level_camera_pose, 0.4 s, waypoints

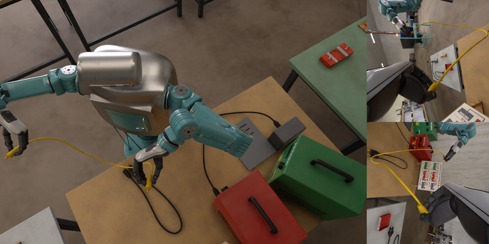R -567 832 283, -26 72 -64, 93 1 -36, 12, tips 15 33 124, 21 61 125, 4 60 125. L -119 831 181, -3 70 -71, 100 0 -5, 12, tips 15 -32 125, 21 -59 126, 4 -58 126. Base. Camera 1334, -1 91 41, 100 1 0
R358708321474572436593501464012t500500500i500500500m500500500 L470708295497570429600500495012t500500500i500500500m500500500 B500500500

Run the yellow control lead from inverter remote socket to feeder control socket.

R358708321474572436593502464000t500512496i499491497m500497499 L471708295496570429600500495000t501483495i499512496m500507497 B455564636
